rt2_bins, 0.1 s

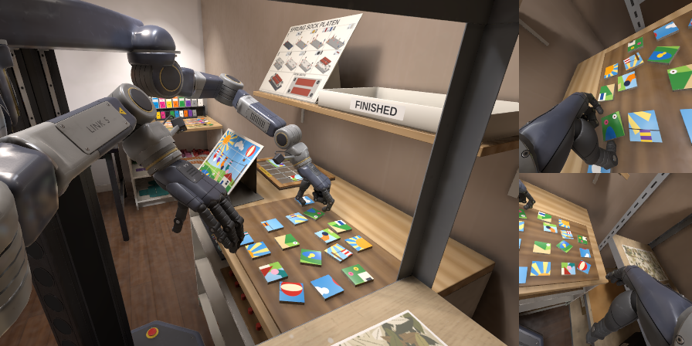R 343 -80 174, 0 0 -100, 100 0 0, 96, tips 15 -12 123, 21 106 124, 4 106 125, -13 107 122, -28 104 102. L 513 312 33, 0 0 -100, -94 34 1, 36, tips 16 -12 112, 15 -82 113, 6 -44 74, -10 -40 66, -21 -39 59. Base. Camera 535 -444 458, -23 89 -39, 97 26 1

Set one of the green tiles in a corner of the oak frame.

0 128 128 128 128 128 128 0 128 128 128 128 128 128 128 128 128 128 128 128 128 128 128 128 127 128 127 128 118 159 128 128 128 128 128 128 128 128 128 128 128 128 128 128 128 128 128 128
